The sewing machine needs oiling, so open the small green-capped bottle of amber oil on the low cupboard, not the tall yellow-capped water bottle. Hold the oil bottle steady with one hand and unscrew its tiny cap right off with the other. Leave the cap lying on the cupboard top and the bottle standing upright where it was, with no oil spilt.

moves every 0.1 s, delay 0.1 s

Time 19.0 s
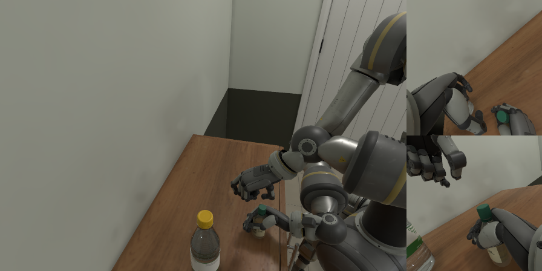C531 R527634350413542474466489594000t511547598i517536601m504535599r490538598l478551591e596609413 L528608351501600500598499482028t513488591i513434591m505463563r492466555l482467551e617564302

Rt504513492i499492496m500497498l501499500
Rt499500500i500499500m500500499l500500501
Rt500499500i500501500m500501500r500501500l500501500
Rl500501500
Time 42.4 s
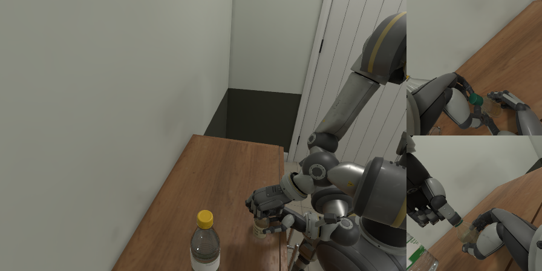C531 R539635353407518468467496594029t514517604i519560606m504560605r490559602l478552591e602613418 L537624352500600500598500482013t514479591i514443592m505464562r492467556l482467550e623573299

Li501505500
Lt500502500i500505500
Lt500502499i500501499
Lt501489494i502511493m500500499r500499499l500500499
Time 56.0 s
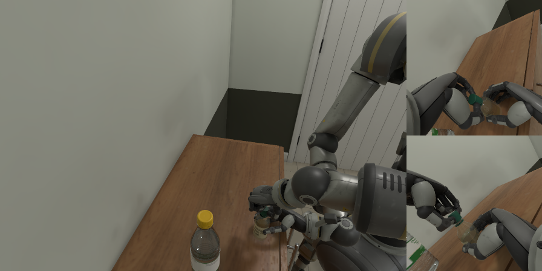C531 R539635353407518468467496594029t513517604i518559606m504559605r490558602l477553592e602613418 L538623353500600500564500423008t515476590i516448592m505463558r492466552l483467547e619565299

L499501500500497500500
L500501500500485499500m500500498r500500498l500500498e504501495
L501501500500472499500m500500498r500500498e508508494
L500501500500465500500
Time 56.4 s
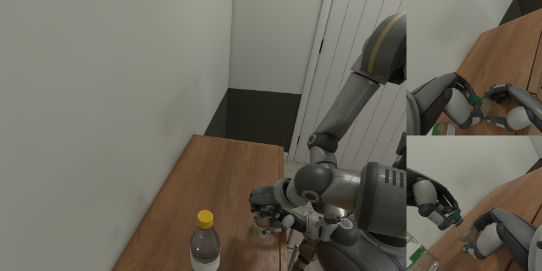C531 R539635353407518468466496594029t513517604i518559606m504559605r490559602l477553592e602613418 L538623352501600500575500434008t514476590i515448592m505463555r492466550l482467545e620565298

L500501500499463500500
L500501500499462500500m500499499r500499499l500499499
L500501500500459500500
Rl501500500 L500501500500455500500
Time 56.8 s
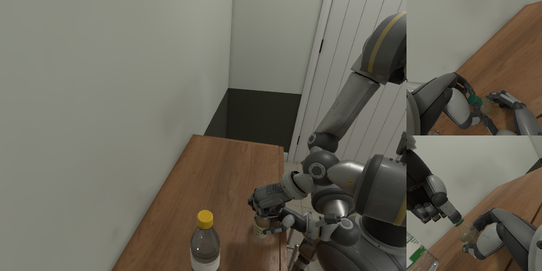C531 R539635353407518468466496594029t513517604i518559606m504559605r490559602l477553592e602613418 L538623352500600500599500485008t514476591i515448592m505463554r492466548l482467544e622569298

L500501501500452500500
L500501501500452500500m500500499r500499499l500499499
L500501501500452500500e484507537
L501501501499452499500e479492538
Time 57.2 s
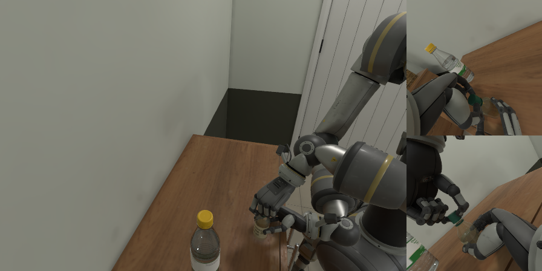C531 R539635353407518468467496594029t513517604i518559606m504559605r490559602l478553592e602613418 L538623352500600501585500553008t514476591i515448592m505462553r492465548l482466543e618576309

Rl499499500 L501501502499452499500e476482539
L500501502500453499500e479483541
L500501501500469499500
Rl500501500 L500501501500488499500
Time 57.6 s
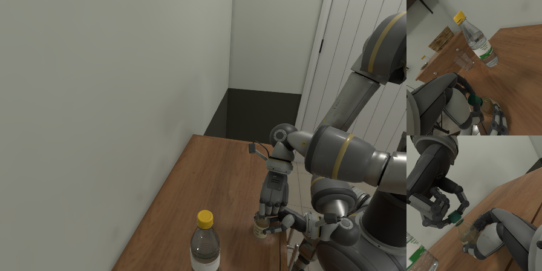C531 R538635353407518468467496594029t513517604i518559606m504559605r490558602l477553592e602613418 L538623352499600500531500595008t514476591i515448592m505462552r492465547l482465543e610571325

L501501501
hold
Lt501493497i501508497r499499500
Rl500499500 Lt500497499i500503499r500499500
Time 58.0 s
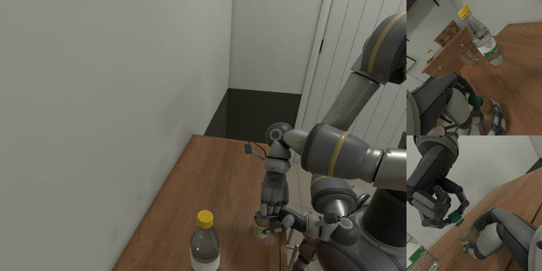C531 R539635353407518468467496594029t513517604i518559606m504559605r490558602l477554592e602613418 L539623353500600500527500596008t514476591i515448592m505462552r492465547l482465543e609570328

L499500501t500501500i500500501r500501500
Li500499500r500501500
Lt500501500
Lt500501500i500499499
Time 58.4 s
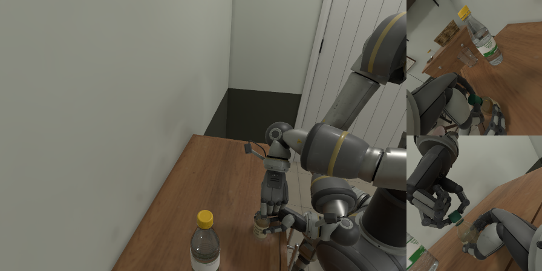C531 R539635353407518468467496594029t513517604i518559606m504559605r490558602l477553592e602613418 L538623353500600500527500596010t514477591i515446592m505462552r492465547l482465543e609570329

Lt500503500i500498499
Lt499506500i499493499m500501502r500500501l500500501
Lt499508501i498490499m500501505r500500503l500501503
Lt500505500i499492500m500500506r500501503l500502505
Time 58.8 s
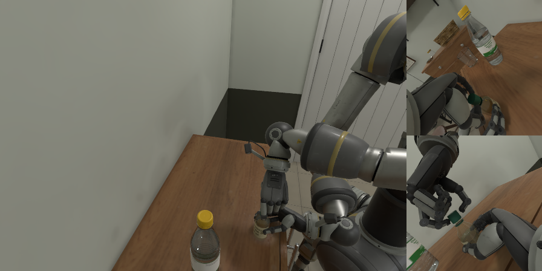C531 R539635353407518468467496594029t513517604i518559606m504559605r490559602l477553592e602613418 L538623353500600500527500596016t514481591i515442591m505463553r492465548l482465543e609570329

Li499497500m500500505r500501506
Lt500500499m500500505l500500503
L499501499500501500500i500501500l500500502
L499500499500515500500r500500502e503496483
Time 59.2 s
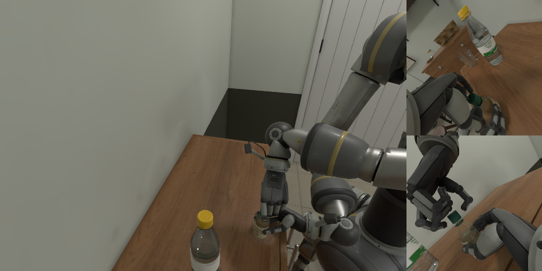C531 R539635353407518468467496594029t513517604i518559606m504559605r490559602l477553592e602613418 L538623353500600500527500596022t514485591i513436591m505463560r492466554l482467548e609570329

L499500499500534500500m500500501l501500501
L500500499500543500500l501500501
L500500500500545500500e513493459
L499500500500545500500
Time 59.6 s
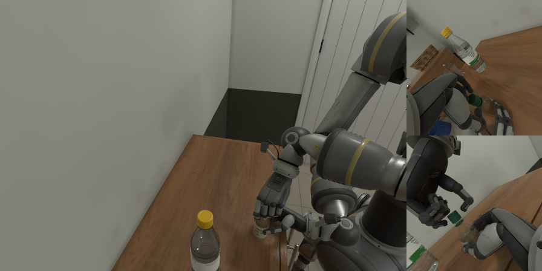C531 R539635353407518468467496594029t513517604i518559606m504559605r490559602l477553592e602613418 L538623353500600500570500571022t513484590i514437591m505463562r492466555l482467549e612569317

L499500499500545499500
L499501499501545499500e513489470
L499501499501545500500
L499501500501544500500
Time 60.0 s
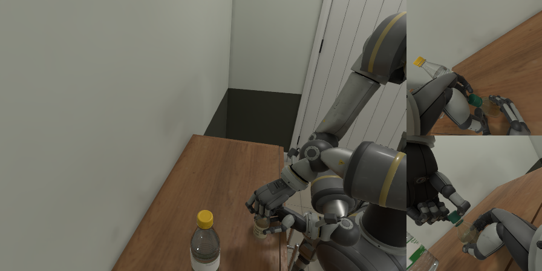C531 R539635353407518468467496594029t513517604i518559606m504559605r490559602l477553592e602613418 L538623353500600499600500509022t513484590i514437591m505463562r492466555l482467550e617565302

L499501500501543499500e501481488
Ri499468484r500493499l501500500 L498500499501539499500
L497499499501534500500
L497500500501530500500
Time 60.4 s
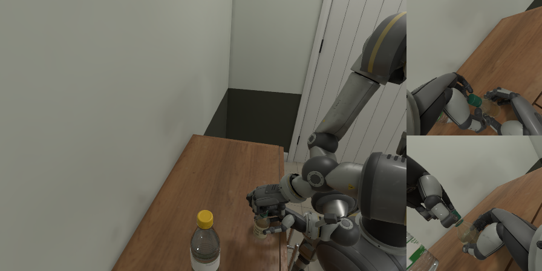C531 R539635353407518468467496594029t513517604i518559606m504559605r490559602l477553592e602613418 L538623352501600499586499449022t513484590i514437591m505463562r492466555l482467550e619558296

L498500500500520500500
Rr500492498l500498499 L499500500500509500500
Le499498500
L499501500500500500500
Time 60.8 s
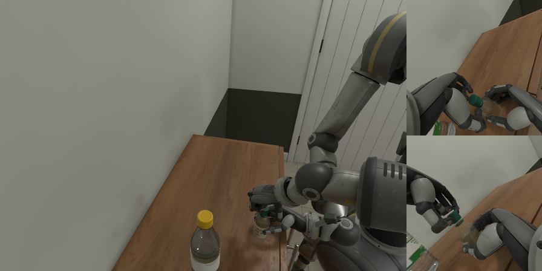C531 R539635353407518468467496594029t513517604i518559605m504559605r490559602l478552591e602613418 L538622352500600500571500430022t513484590i514437591m505463562r492466555l482467550e618559297

hold
hold
hold
L499502500
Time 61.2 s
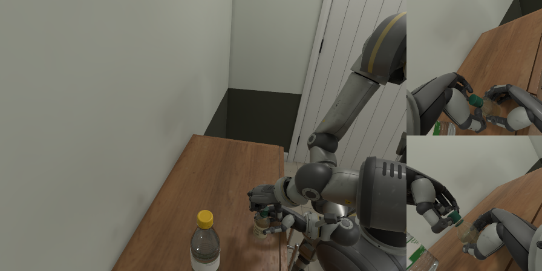C531 R539635353407518468467496594029t513517604i518559605m504559605r490558602l477552591e602613418 L538623353500600500571500430022t513484590i514437591m505463562r492466555l482467550e618558297

L499503499t500498500i500502500
Lt501495500i501505500
hold
Li501505500
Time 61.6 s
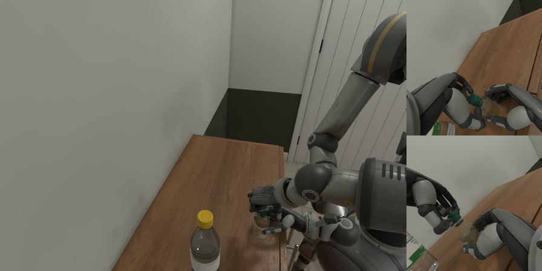C531 R539635353407518468467496594029t513517604i518559605m504559605r490558602l477552591e602613418 L538623352500600500571500430018t514482590i514440591m505463562r492466555l482467550e618559297

Lt500498500i500505500
Lt500498500i500505500
Lt500498500i500505500
Lt500497500i500505500
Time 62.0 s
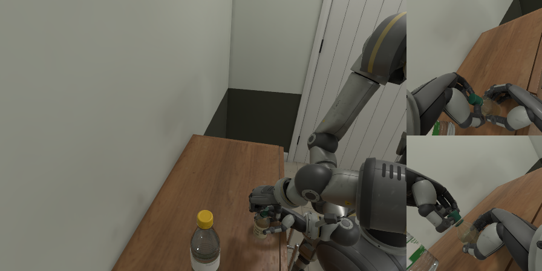C531 R539635353407518468467496594029t513517604i518559605m504559605r490558602l477552591e602613418 L538623352500600500571500430011t514478590i515446591m505463562r492466555l482467550e618559297

Lt500497500i500505500
Li500499500
Lt500498499i500503498
Lt500495498i501506497m500500498r500500498l500500498
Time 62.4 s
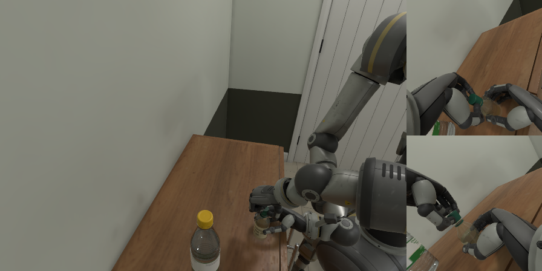C531 R539635353407518468467496594029t513517604i518559605m504559605r490558602l477552591e602613418 L538623352500600500571500430009t514476591i515447592m505463562r492466555l482467550e618559297

Lt501493497i502509496m500500497
Lr500500497l501500498
Lt501492497i502509496m500500497l501500498
Lr500500498
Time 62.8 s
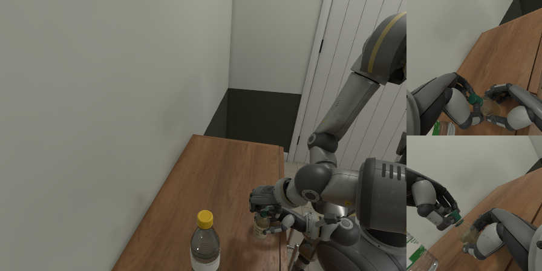C531 R539635353407518468467496594029t513517604i518559605m504559605r490558602l477552591e602613418 L538623352500600500572500430007t515476590i516448591m506463559r492466553l483467548e618559297

Lm500500497r500500498l500500498
L500501500500498500500r500500498l500500498
L500501500500486500500e503503498
L500501500500474499500m500500498r500500498l500499498e507511497
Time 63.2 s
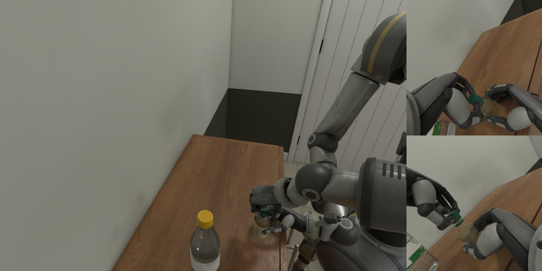C531 R539635353407518468467496594029t513517604i518559605m504559605r490558602l477552591e602613418 L538623352500600500574500433007t514476590i516448592m506463556r492467551l482467545e618559297

L501501501500468500500e508522500
L500501500499462500500e506524504
L499501499500458500500m500499498r500499499l500499499
L499500500500456501500
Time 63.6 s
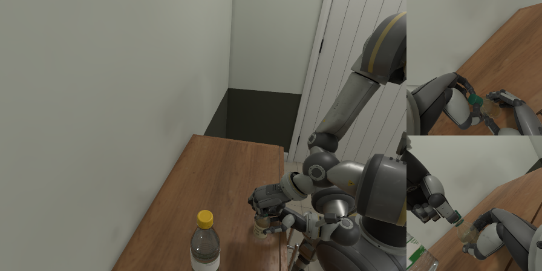C531 R539635353407518468467496594029t513517604i518559605m504559605r490558602l477552591e602613418 L538623352501600500598499479007t514475590i516448592m506463554r492466549l482466544e621566297

L500500501499455500500
L499500501499454500500t502492496r499499499e487509530
L499500501499454500500
L500500501500455500500e483503537
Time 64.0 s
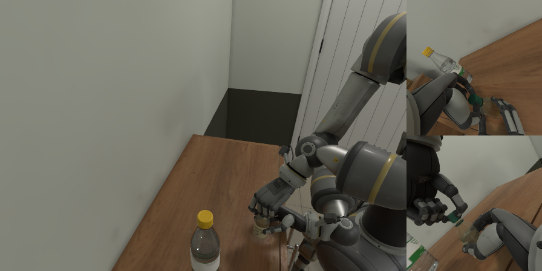C531 R538635353407518468467496594029t513517604i518559605m504559605r490558602l478552591e602613418 L538623352500600500589500546008t514475590i516448592m506462553r492465548l482465543e618572306

L500500501500455500500e482496538
L499500501499454499500e480490541
L499500502499459499500e482488539
L499498502500476500500
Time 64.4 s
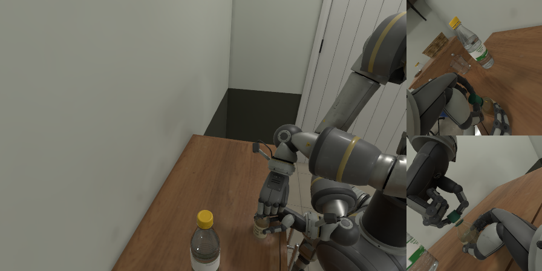C531 R538635353407518468467496594029t513517604i518559605m504559605r490558602l478552591e602613418 L538623352500600500539500592008t514475590i516448592m506462553r491465548l482465543e611571322

L499497501500492500500e495492508
L499495500
L499493500
L500492500
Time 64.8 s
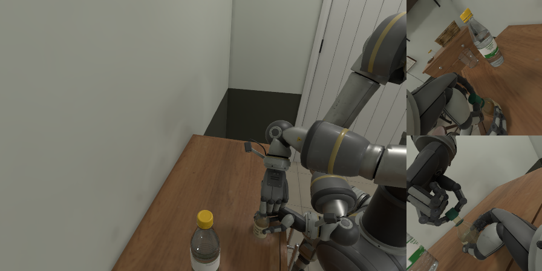C531 R538635353407518468467496594029t513517604i517559605m504559605r490558602l478552591e602613418 L538621353499600500526501597008t514475590i516448592m506462553r491465548l482465543e608568328

L499491500
L499491500
L499494500
L499497500
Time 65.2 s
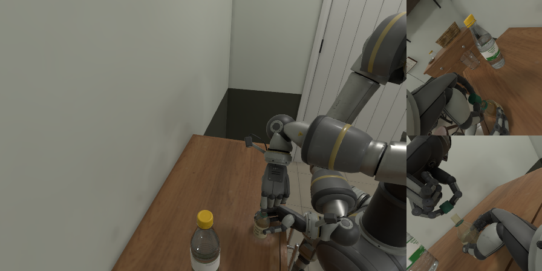C531 R539635353407518468467496594029t513517604i518559605m504559605r490558602l478552591e602613418 L538617353499600500526500596008t515475590i516448592m506462553r491465548l482465543e607566327

Lt502493497i501510495r500499499
hold
hold
Rt503549472i499469486m500484494r501492498l499500500
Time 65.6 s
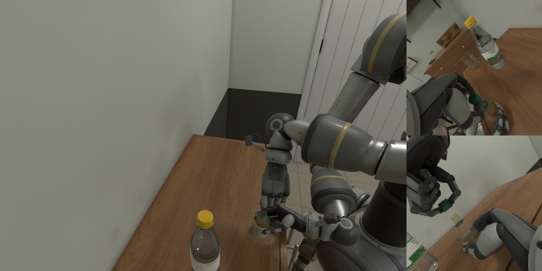C531 R539635353407518468467496594029t513517604i518559605m504559605r490558602l478552591e602613418 L538616353500600500526500596008t516475590i516448592m506462553r491464547l482465543e607566327

Rt501544479i499473489m500486495r501493498l499501501
R500504501t499537485i499477491m499488496r501495499
R500503501t496529490i499482494m499491497r500496499l500501500
R500502502t496525493i498484495m499492498r500497499
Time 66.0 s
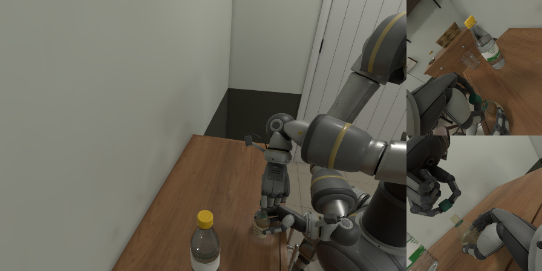C531 R538635353407518468467496594030t513516605i518559605m503559605r491558602l477553592e602613418 L538617353500600500526500596008t516475590i516448592m506462553r491464547l482465543e607566327

R500501501t497523494i499486496m500494498
R500500501t498521495i499487496r500498500
R499499501t498520496i500488497m500495499r500499500
R496497502t499519496i500489497
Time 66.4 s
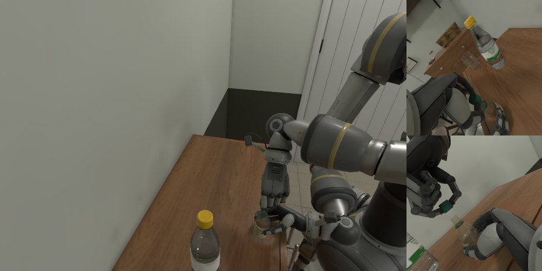C531 R539634353407519468467496594031t511515605i517558605m503559605r490558602l477553591e602613419 L538616353500600500527500596008t516475590i516448592m506462553r491464547l482465543e607566327

R492495504t500519496i500490498m500496499e492496504
R486494506t502519497i500491498 L500501500500502500500
R481494509t503518497 L500501500500505499500
R475495512i500491498 L501502500500509499500t500493497i501509495
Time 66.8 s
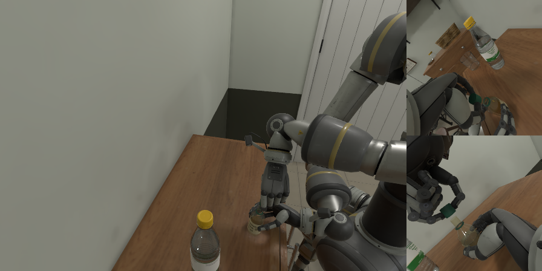C531 R534632355407519468467496594031t510515605i518558605m503559605r490559602l477553591e599612420 L538617353500600500529500596008t516475590i516448592m506462553r491464547l482465543e607566326

R471497514 L500501500500512500500
R468499515 L500502499500515500500
R467499516t502517497e485492509 L500502499500518500500
R467499517t503517497i499491498e484491509 L500502500501518500500
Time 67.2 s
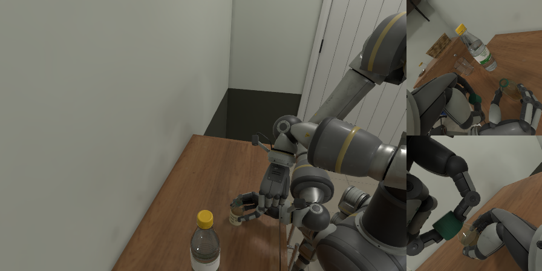C531 R521631362407519468467496594032t511515605i518558605m503559605r490559602l477553591e595610424 L538617353500600499548500588008t516476590i515449592m506462553r491464547l482465543e609566322

R467499517e486492507 L500501500501518500500
R466499517e487492506 L500501500500519500500
R466500517e487492504 L500501500500519500500e505494483
R464500519499501500500e487491504 L502504497500518499500t494493498
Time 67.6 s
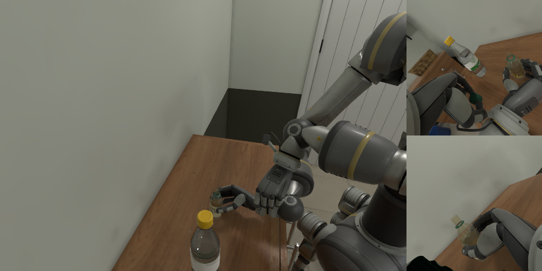C531 R507631368407518468466495594032t512515605i517559606m502559605r490559602l477553591e588606427 L537617353499600500571500571007t524475590i515449592m506462553r491464547l482465543e611565314

R460500521e485489504 L504505495500518499500t489495498
R456503525 L507505492499518499500t485498499i501506498
R450504530 L509504490499519499500t481500500i501504500
R507498495500498500500 L498500499501497501500t479503502i499497502m500502510r500502509l500502507
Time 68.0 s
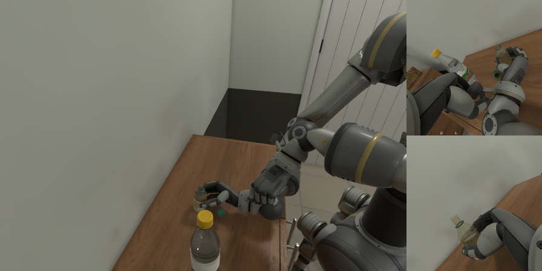C531 R493631376405515472471492595032t512515605i517559606m502559605r490559602l477553591e584603425 L537618354501600499587499549000t525466589i516457588m506462553r491464547l482465543e612563310

Lt494499501i499497502m500501509r500502508
R518500491 L498498507t498495499i500501500m500500505r500501504l500501504
Rt501518496m501495499r499499500 Lt500492496i501506497m500500498r500500498l501499498
Lm500500497l501499498
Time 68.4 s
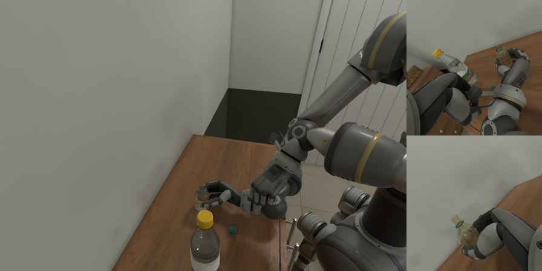C531 R498630372406514469468492594032t513515605i517559606m502559605r490559602l477553591e585604425 L536617356500600501584500554000t515465589i516455590m506463560r491466554l482467549e612564311

Lt500497499i500503499m500500497r500500498l501499498
Lt501499500i500500501m500500497r500500498l500500498
Lt500499500m500500498r500499498l500500498
Ll500500499
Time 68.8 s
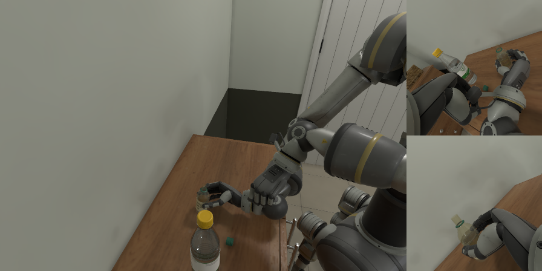C531 R499630371406515469468493594031t513515605i517559606m503559605r489559602l477553591e585604425 L536617356500600501584500554000t515465590i516456591m506463556r492466551l482466546e612564311

Li500501499m500500501r500499500
Ll500500501
Lr500500501
Lt500506501i499493501m500500502r500500502l500500501
